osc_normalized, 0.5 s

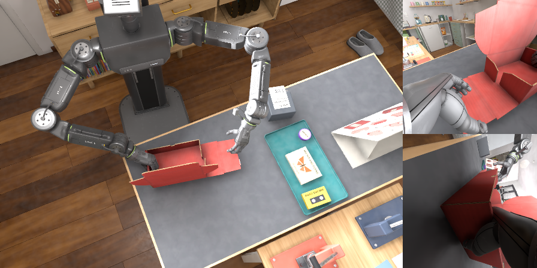R 543 -82 21, 55 -3 -83, 16 98 7, 3, tips 9 32 104, 17 47 103, 2 48 105, -11 49 102, -23 48 91. L 540 275 92, -22 -51 -83, -96 24 11, 64, tips 13 -1 104, 17 -78 106, 4 -77 105, -10 -78 102, -23 -77 91. Base. Camera 961 -17 1440, -34 13 -93, 29 96 3

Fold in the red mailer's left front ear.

[0.000, 0.000, 0.000, 0.000, 0.000, 0.000, 1.00, 0.000, 0.000, 0.000, 0.002, -0.006, -0.004, 0.003, -0.008, -0.006, 0.000, 0.000, 0.000, 0.000, 0.000, 0.000, 0.035, 0.305, -0.112, -0.023, 0.016, -0.001, -0.59, 0.000, 0.000, 0.000, 0.000, 0.000, 0.000, 0.000, 0.000, 0.000, 0.000, 0.000, 0.000, 0.000, 0.000, 0.000, 0.000, 0.000, 0.000]
